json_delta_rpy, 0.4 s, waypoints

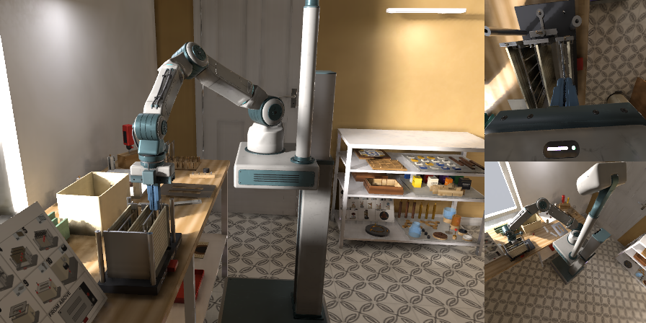R 370 517 195, 0 0 -100, -100 1 0, 2. Base. Camera 74 1491 623, 5 -96 -29, -100 -6 1

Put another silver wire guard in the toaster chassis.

{"arm": {"position": {"x": 0.6, "y": -0.4, "z": -17.0}, "rotation": {"roll": 0.5, "pitch": -0.1, "yaw": 0.0}, "grip": 0.00}, "base": {"forward": -0.1, "left": 0.0, "turn_left": 0.1}}
